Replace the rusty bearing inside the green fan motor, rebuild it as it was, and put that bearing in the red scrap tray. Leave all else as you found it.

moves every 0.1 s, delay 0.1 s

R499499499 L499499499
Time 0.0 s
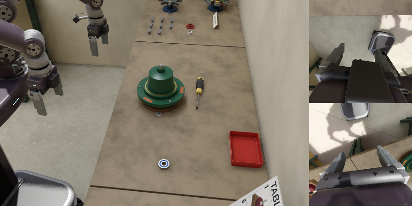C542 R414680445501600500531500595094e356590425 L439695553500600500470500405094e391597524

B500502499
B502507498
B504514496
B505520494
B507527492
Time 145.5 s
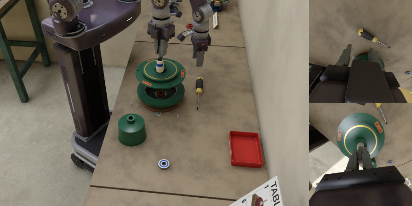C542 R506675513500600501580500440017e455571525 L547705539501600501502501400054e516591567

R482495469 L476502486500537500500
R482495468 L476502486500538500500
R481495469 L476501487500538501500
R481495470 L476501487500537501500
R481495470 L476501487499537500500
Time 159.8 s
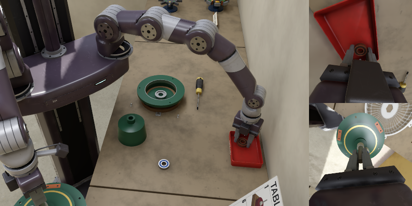C542 R429676353500600500557500418017e406573402 L586735449500600500415500553039e538630467

hold
hold
hold
L499496502
L499484502
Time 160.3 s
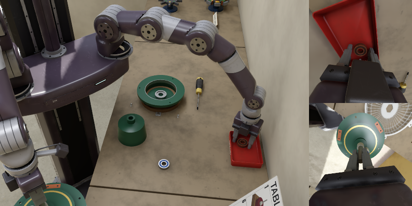C542 R429676353500600500557500418017e406574402 L586735449500600501415500553050e538630467

L498473501500499500504
L491470499500495500500
L481474496500490500500
L467484491500481500500
L454494488500473500500
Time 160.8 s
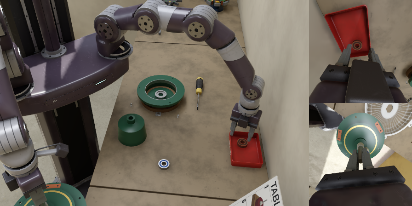C542 R429676354500600500557500418017e406574402 L578723446501600500408500538054e534614465

L448499486500470500500
L447499486500469501500
L447499487500469501500
L448500487500469501500
L447500487500469501500
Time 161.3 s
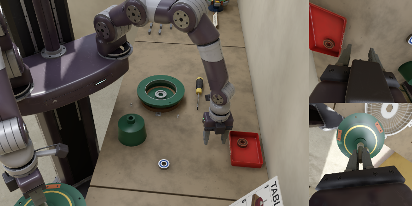C542 R429676353500600500557500418017e406574402 L550722437501600501402501481054e522603456

L448499487500469500500
L448499486500468500500
L448500486499469501500
L448500487499469501500
L450501487500470500500
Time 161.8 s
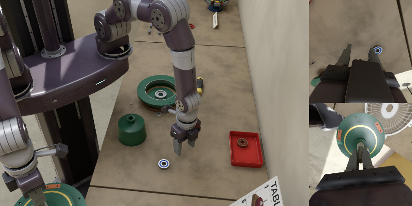C542 R429676353500600500557500418017e406574402 L522723429501600501429501430054e507599445

L459505490500476500500
L471508494499483501500
L486506497499491501500
L495502500
hold
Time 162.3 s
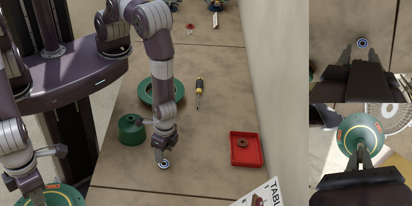C542 R429676353500600500557500418017e406574402 L509725425501600501450501413054e499600439

hold
hold
L500511499500500500497
L501523497500500500497
L501524498
